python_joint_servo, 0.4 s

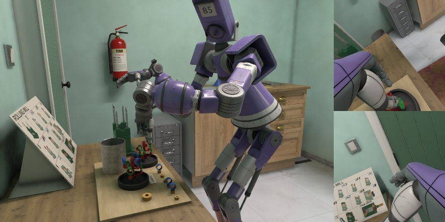R joints 47 5 25 130 40 -88 41, 527 -214 1079, 47 74 -49, 88 -45 16, 96, tips 15 -12 123, 21 106 124, 4 106 125, -13 107 122. L joints 83 44 -54 83 92 -85 -59, 515 192 894, -3 12 -99, 1 99 12, 11, tips 15 -28 124, 15 -65 125, 6 -44 73, -10 -40 66. Torso joints 426. Base. Camera 707 1115 1224, -28 -94 -22, -96 29 -3
right.servo_j([0.817, 0.096, 0.428, 2.268, 0.703, -1.528, 0.722])
right.gripper.move(0.096)
right.move_thumb(0.015, -0.012, 0.123)
right.move_index(0.021, 0.106, 0.124)
right.move_middle(0.004, 0.106, 0.125)
right.move_ring(-0.013, 0.107, 0.122)
left.servo_j([1.449, 0.769, -0.936, 1.456, 1.611, -1.475, -1.037])
left.gripper.move(0.011)
left.move_thumb(0.015, -0.028, 0.124)
left.move_index(0.015, -0.065, 0.125)
left.move_middle(0.006, -0.044, 0.073)
left.move_ring(-0.010, -0.040, 0.066)
torso.move(0.426)
base.move(0.000, 0.000, 0.000)

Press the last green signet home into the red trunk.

right.servo_j([0.819, 0.095, 0.425, 2.264, 0.700, -1.526, 0.722])
left.servo_j([1.431, 0.762, -0.939, 1.439, 1.600, -1.456, -1.057])
left.move_index(0.015, -0.066, 0.125)
left.move_middle(0.006, -0.044, 0.074)
